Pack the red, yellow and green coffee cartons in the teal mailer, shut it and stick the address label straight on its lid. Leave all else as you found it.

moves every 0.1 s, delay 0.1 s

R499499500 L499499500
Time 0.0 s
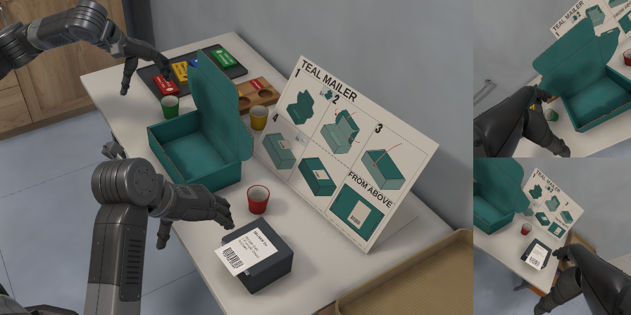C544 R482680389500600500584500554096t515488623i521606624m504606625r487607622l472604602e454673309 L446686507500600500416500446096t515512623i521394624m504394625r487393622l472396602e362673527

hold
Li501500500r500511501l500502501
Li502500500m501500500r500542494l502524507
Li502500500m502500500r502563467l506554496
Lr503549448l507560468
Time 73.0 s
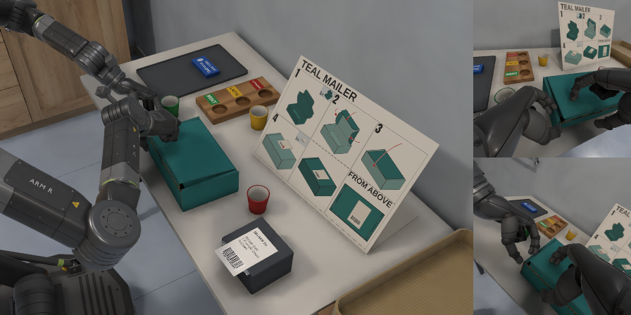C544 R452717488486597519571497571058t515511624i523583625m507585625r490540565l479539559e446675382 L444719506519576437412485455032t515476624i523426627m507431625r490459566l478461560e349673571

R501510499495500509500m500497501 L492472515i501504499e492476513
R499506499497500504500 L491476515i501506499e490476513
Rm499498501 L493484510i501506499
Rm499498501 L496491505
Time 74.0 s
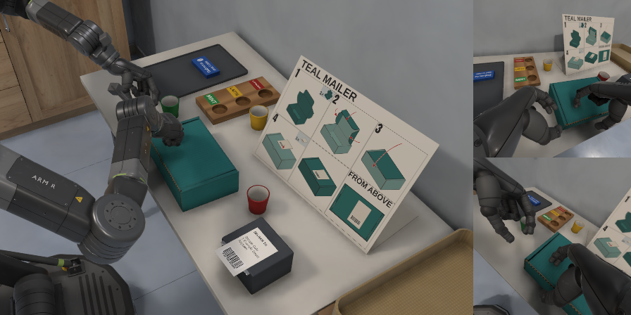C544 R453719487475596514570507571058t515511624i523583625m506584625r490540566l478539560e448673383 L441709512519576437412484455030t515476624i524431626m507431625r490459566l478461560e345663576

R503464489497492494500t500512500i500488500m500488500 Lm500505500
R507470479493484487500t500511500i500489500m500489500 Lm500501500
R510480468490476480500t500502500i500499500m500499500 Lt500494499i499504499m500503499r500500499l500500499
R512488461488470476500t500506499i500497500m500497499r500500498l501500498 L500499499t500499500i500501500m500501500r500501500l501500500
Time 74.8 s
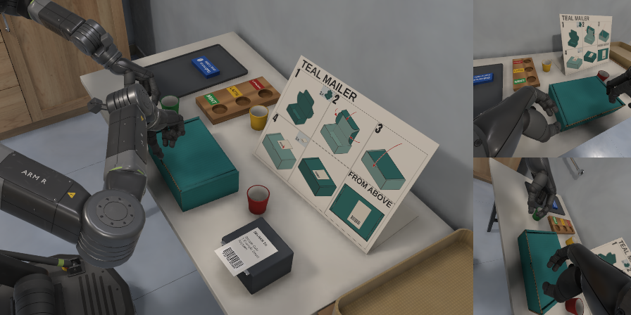C544 R461705467517598490527505596029t515525624i523569625m506569625r490540566l479539559e452656370 L443709512516578440410486458018t515470624i524437626m507437625r490460566l479461560e348663576

R515501450481463472500t500504500i500498500m500498500r500500499l500500499 L525495493517517503500
R516502449480463472500t500498501i500501501m500501501r500500501l500500501 L526495493518518503500
R515504448479463473500 L526495492519518503500
R515505448478463474500 L526495493519518502500
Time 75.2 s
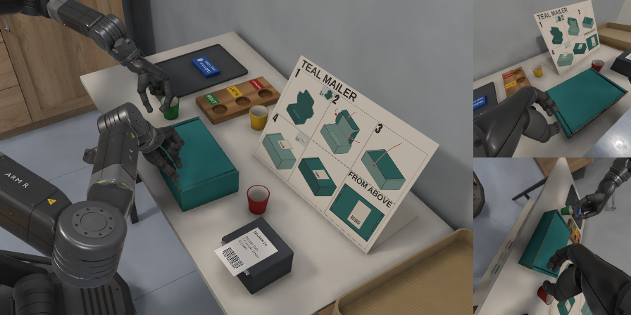C544 R468705447558580487484528595024t515528624i523567625m506567625r490540565l479539559e448646355 L451708511501590456404489475018t515469624i524436626m507437625r490460566l479461560e363662574

R516507448477463474500m500501500 L526496493519519502500
R517508448477464474500 L525496493518519503500
R517509448476464475500 L523496493517517503500
R518509447475464476500 L520496494516515502500
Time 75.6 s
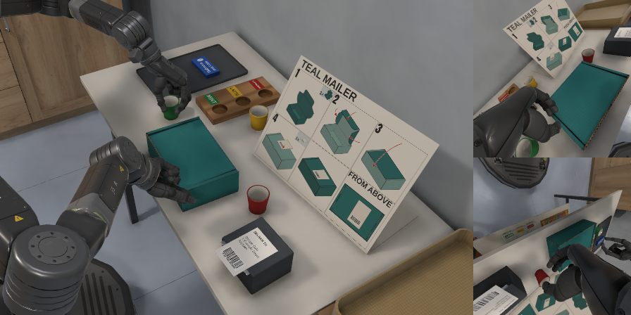C544 R476707428585552503459563566028t515526625i523568626m506568625r490540566l478539560e437641340 L461707509489597481401488497018t515469624i524436626m507437625r490460566l479461560e380659568

R519510448475465476500 L515498495513512501500
R518511449475467477500 L510498497509509501500
R516511454476470479500 L505499499
R514509462479474483500
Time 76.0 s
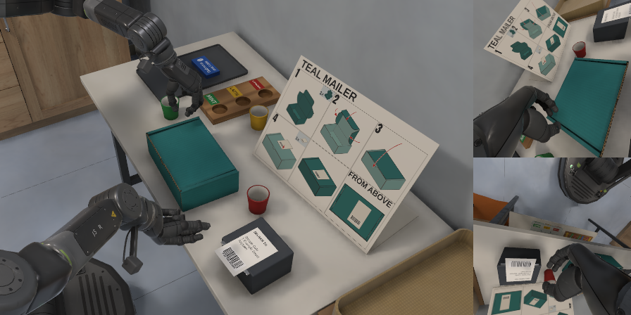C544 R485711406589527536466593516028t515526625i523568626m506568625r490540566l478539560e421636326 L468707508484599502402484513018t515469624i524436626m507437625r490460566l479461560e391655561

R512512472484480487500
R511517480488485490500
R508523491493492494500
R506525498
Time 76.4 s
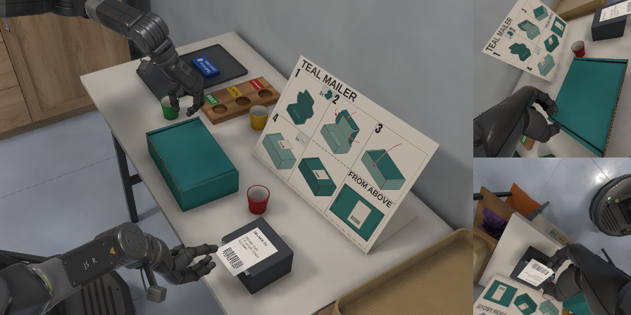C544 R489715397583521552480598492028t515526625i523568626m506568625r490540566l478539560e418636325 L468706508484599502402484513018t515469624i524436626m507437625r490460566l479461560e391655561

R503517502499499500500
R501507502
hold
hold
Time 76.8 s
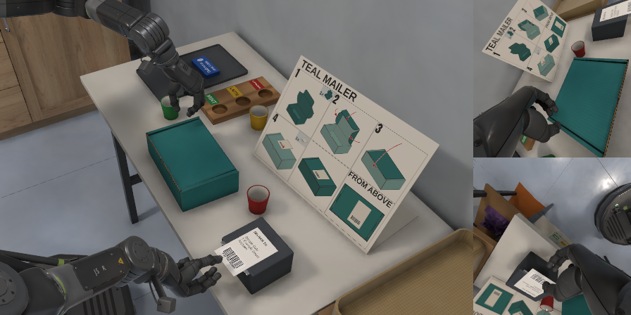C544 R491722397581521555483598488028t515526625i523569626m506568625r490540566l478539560e422638327 L468706508484599502402484513018t515469624i524436626m507437625r490460566l479461560e391655561

hold
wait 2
R499498500 L499499502
hold
R498498500
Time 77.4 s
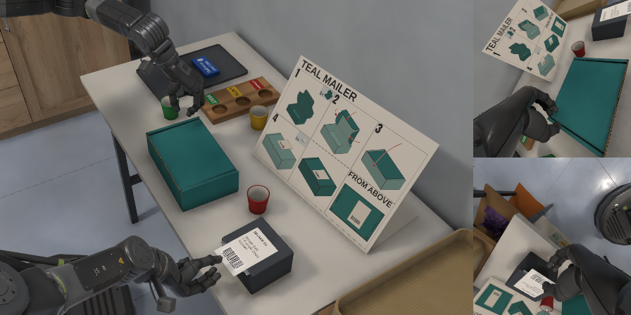C544 R491722397581521554482598488028t515526625i523569626m506568625r490540566l478539560e422638327 L468706508484599502402484513018t515469624i524436626m507437625r490460566l479461560e391655561

hold
hold
hold
R505500504t500506500i500494500m500495500
R511500508e513499508
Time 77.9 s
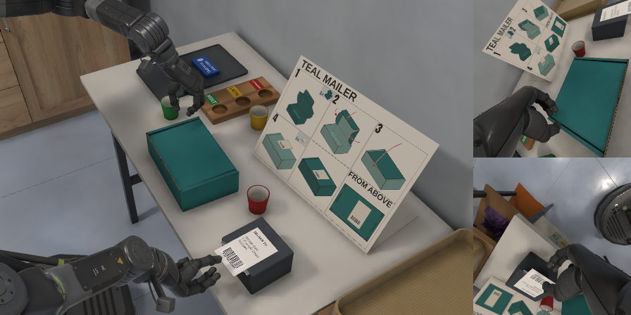C544 R491722397581521554482598488027t515526625i523568626m506568625r490540566l478539560e422639327 L468706508484599502402484513018t515469624i524436626m507437625r490460566l479461560e391655561

R515500511t500506500i500493500m500494500
R514500510t500505500i500493500m500494500
R509501506t500505500i500493500m500494500
Rt500505500i500493500m500494500
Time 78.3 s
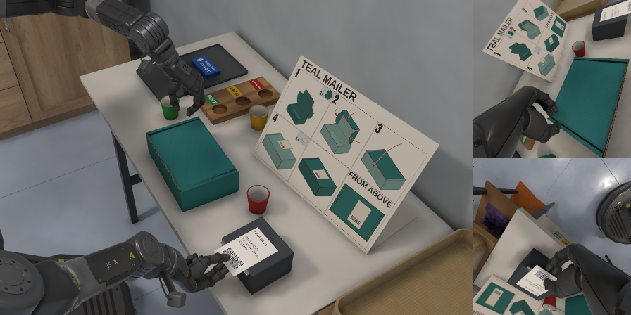C544 R496723400581521554483598488013t515533625i524560626m506561626r490540566l478539560e427639330 L468706508484599502402484513018t515469624i524436626m507437625r490460566l479461560e391655561

Rt500505500i500493500m500494500
Rt500505500m500494500
Rt500505500i500496499m500495500
Rt500503499i499495499m500498499
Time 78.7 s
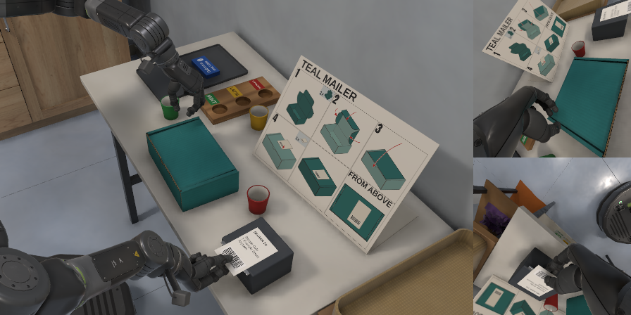C544 R497723400581521554482598488000t515539625i524553626m506554626r490540566l478539560e428639331 L468706508484599502402484513018t515469624i524436626m507437625r490460566l479461560e391655561

Rt500508497i499494498m500498498r500500498l501500499
Rt501512495i498492497m499495496r500500497l501500497
Rt501514495r500500497
R498497500m500497499r500500497l501500497
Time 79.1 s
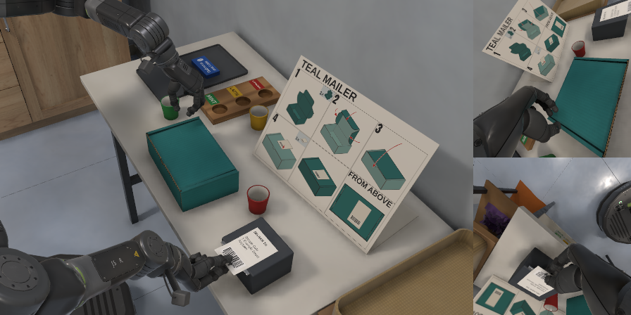C544 R497723400581521554482598488000t515539625i524550625m506551624r490540564l479539558e428639331 L468706508484599502402484513018t515469624i524436626m507437625r490460566l479461560e391655561

R493491497t501513495i498495498m500498499r500500497
R488482495r500500497l500500498
R485468495m500497498r500500497l500500498
R486457503i500498499m500496498l500500498
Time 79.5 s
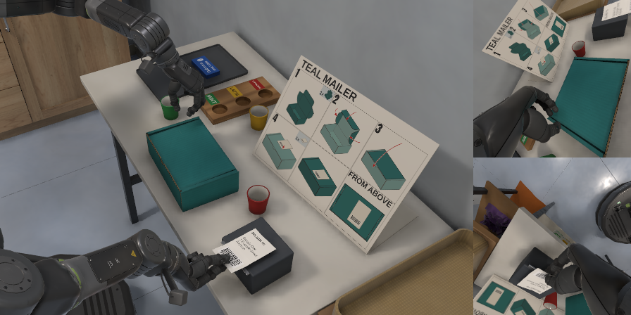C544 R495720399581521554482598488000t514539624i523548625m506552625r490540561l479539555e425637329 L468707508484599502402484513018t515469624i524436626m507437625r490460566l479461560e391655561

R484463525500501499500r500501497l500501498
R482475548500502499500
R481488564501503499500
R482494569501503499500t503513495r500501499l500501499
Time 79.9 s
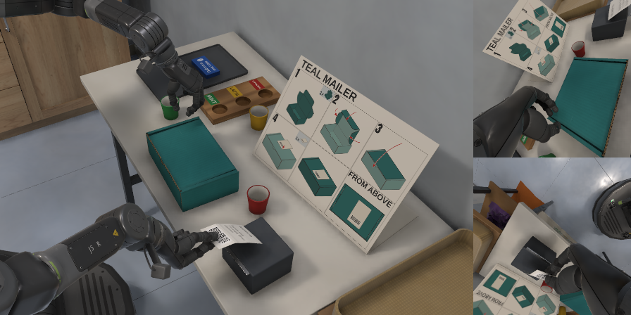C544 R489707407582521553483598488000t514539624i523548625m507552625r490541557l479540553e423635327 L468706508484599502402484513018t515469624i524436626m507437625r490460566l479461560e391655561

R481498570501503499500
R480498569500503499500e551517557
R480499568500503499500r499501499l500501499e547517564
R480498569501503499500e542517570
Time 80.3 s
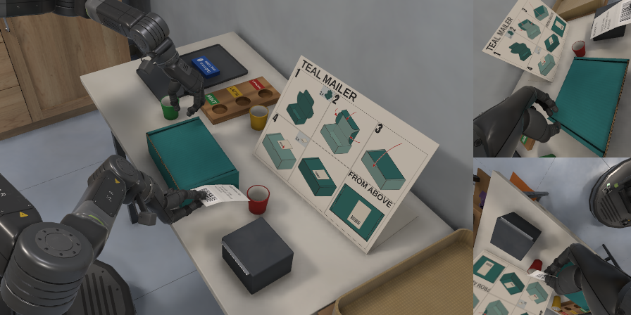C544 R482706433584520550483598490000t515539624i524548625m507552625r490541557l478541552e442641345 L468707508484599502402484513018t515469624i524436626m507437625r490460566l479461560e391655561

R480499569501503499500
R480498569
R481498566500502499500
R482499559500502500500
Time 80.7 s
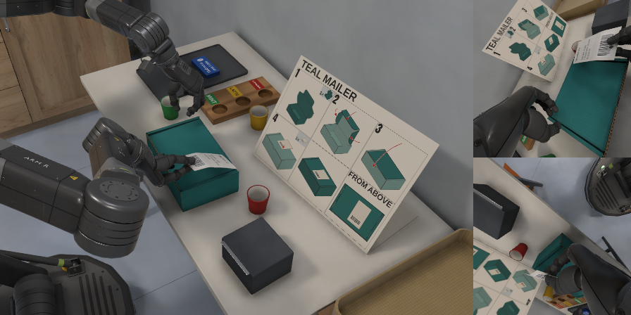C544 R474706462586518547484598491000t515539624i524548625m507552625r490542556l478542551e457649380 L468707508484599502402484513018t515469624i524436626m507437625r490460566l479461560e391655561

R484505543500502501500
R488510524499501503500
R494509509
hold
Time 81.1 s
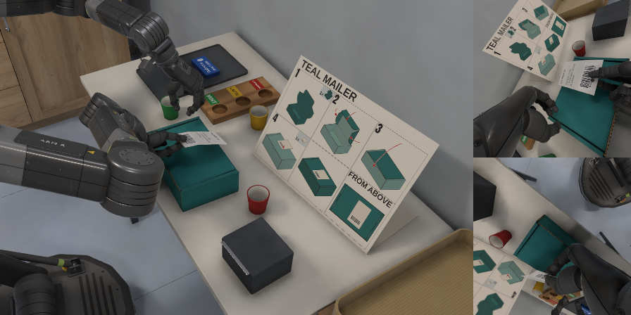C544 R468708478587520544482598491000t515539624i524548625m507552625r490542556l478542551e457654394 L468706508484599502402484513018t515469624i524436626m507437625r490460566l479461560e391655561

R499500499
hold
hold
hold
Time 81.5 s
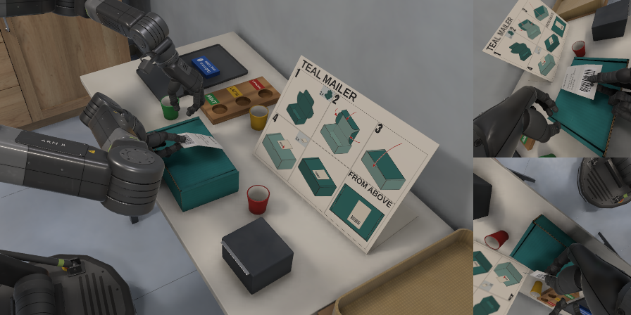C544 R468709478587521545482598491000t515539624i524548625m507552625r490542556l478542551e457654394 L468706508484599502402484513018t515469624i524436626m507437625r490460566l479461560e391655561

hold
hold
R500500498
hold
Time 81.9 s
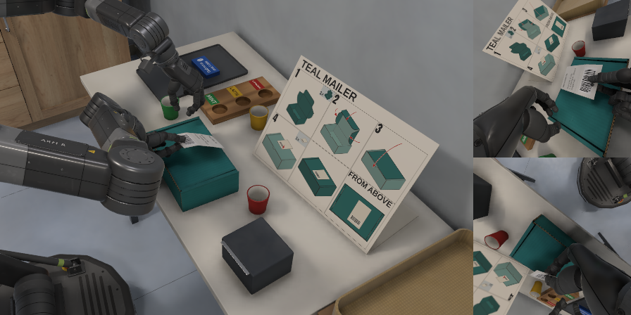C544 R468709478587521545482598491000t515539624i524548625m507552625r490542556l478542551e457654394 L468706508484599502402484513018t515469624i524436626m507437625r490460566l479461560e391655561

hold
hold
R498503496498499504500t503514495i500499500r500501500
R497507492496497508500 L500500497
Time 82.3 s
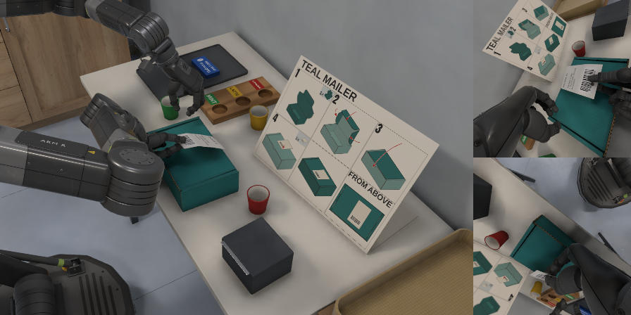C544 R468709477587521545482598491000t515539624i524548625m507552625r490542556l478542551e457654394 L468706508484599502402484513018t515469624i524436626m507437625r490460566l479461560e391655561

R497508492493497512500 L505503488
R497507494492497515500i498497498 L511507476
R498506496491499516500 L517511463e525505473
R498505497491500516500 L520514457
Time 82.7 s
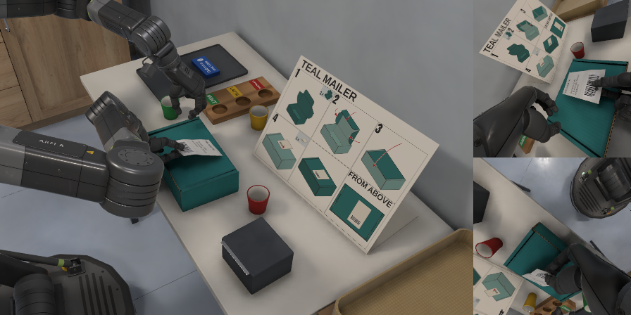C544 R467713475580539545466592481000t515540624i524549625m507552625r490543556l478542551e458650392 L471708503484599502402484513018t515469624i524436626m507437625r490460566l479461560e396657555

R497504498493500514500 L516515463
R498501499495500511500 L510516475500501499500
R498500500497500507500 L504517488
R498499501 L501517496
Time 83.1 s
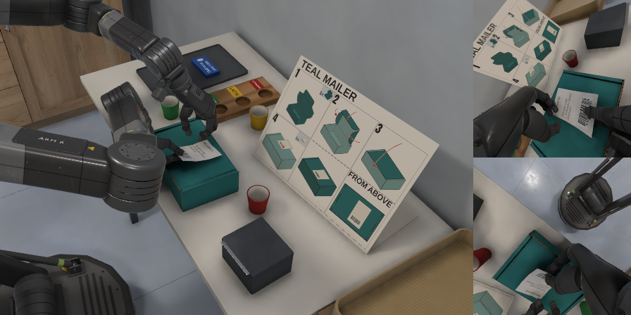C544 R466716474573555541452583473000t515540624i523549625m507552625r490543556l478542551e459649393 L477714491484599502402484514018t515469624i524436626m507437625r490460566l479461560e402659547

L499517499
L499515500
L499511500
L497510500m500498501
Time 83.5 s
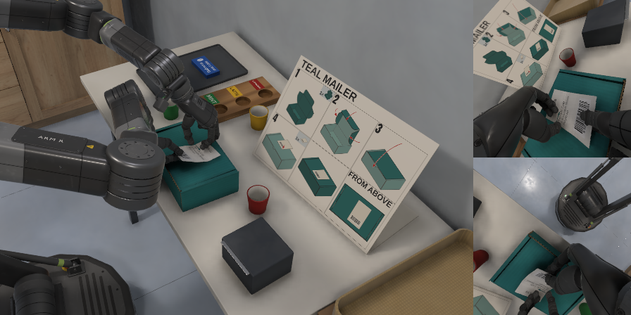C544 R466716474571558540450582472000t515540624i523549625m507552625r490543556l478542551e459648393 L478719489486599502402485514016t515469624i523439625m506438625r490460566l479461560e402662545

hold
Li501494502m500496502
L496509501501500502500t500500501m500495502
Li502492502
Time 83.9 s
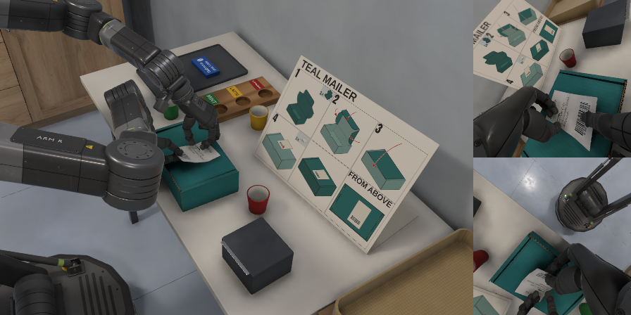C544 R466716474571558540450582472000t515540624i523549625m506552625r490543556l478542551e459649393 L478720489486599501402486514014t515470624i523441624m506440624r490460566l479461560e402662545

Li502492503m500494503
Li502491503m500493503
Lt499501500i502490503
L496509501i502489503m500493503
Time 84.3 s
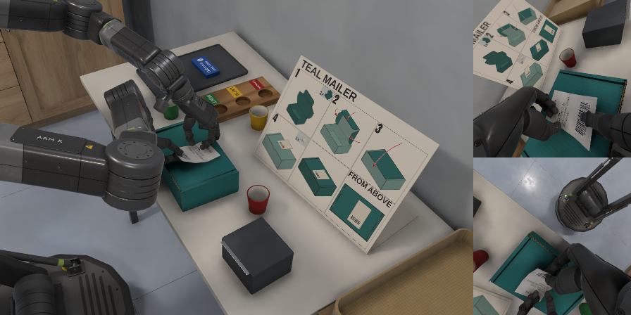C544 R466716474571557540450582472000t515540624i523549625m506552625r490543556l478542551e459649393 L478719489486599502402486514014t515469625i523441624m506439624r490460566l479461560e403662545

Lm501493503
Li502488503m501492503
Lt500501500i502487503
Rt502507498i500499500m500498499
